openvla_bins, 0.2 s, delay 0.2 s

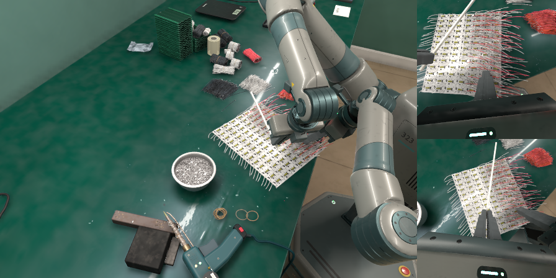R 205 4 866, -11 30 95, 98 -13 16, 4. L 325 1 953, -39 35 85, 65 -56 52, 0. Camera 1575, 1 -68 -73

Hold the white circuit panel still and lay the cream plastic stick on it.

129 136 136 128 128 128 0 128 128 128 128 128 128 0
